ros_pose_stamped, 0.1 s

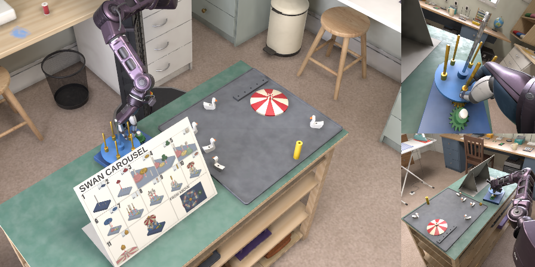R -17 -709 879, 14 -33 -93, -89 -46 3, 3, tips 13 27 105, 14 49 106, 6 38 54, -8 36 48, -18 35 44. Base. Camera 262 -1897 2197, -1 68 -74, 100 2 0
pose: {position: {x: -0.0166, y: -0.7094, z: 0.8792}, orientation: {x: 0.842, y: -0.508, z: 0.148, w: 0.104}}
gripper: {position: 0.0035}
thumb: {thumb_x: 0.0133, thumb_y: 0.0273, thumb_z: 0.1049}
index: {index_x: 0.0136, index_y: 0.0490, index_z: 0.1063}
middle: {middle_x: 0.0057, middle_y: 0.0377, middle_z: 0.0537}
ring: {ring_x: -0.0081, ring_y: 0.0357, ring_z: 0.0479}
little: {little_x: -0.0182, little_y: 0.0347, little_z: 0.0441}
base: {forward: 0.0000, left: 0.0000, turn_left: 0.000}

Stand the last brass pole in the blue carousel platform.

pose: {position: {x: -0.0165, y: -0.7093, z: 0.8796}, orientation: {x: 0.843, y: -0.507, z: 0.148, w: 0.104}}
gripper: {position: 0.0000}
thumb: {thumb_x: 0.0133, thumb_y: 0.0277, thumb_z: 0.1044}
index: {index_x: 0.0136, index_y: 0.0480, index_z: 0.1057}
middle: {middle_x: 0.0057, middle_y: 0.0377, middle_z: 0.0536}
ring: {ring_x: -0.0082, ring_y: 0.0358, ring_z: 0.0477}
little: {little_x: -0.0178, little_y: 0.0340, little_z: 0.0448}
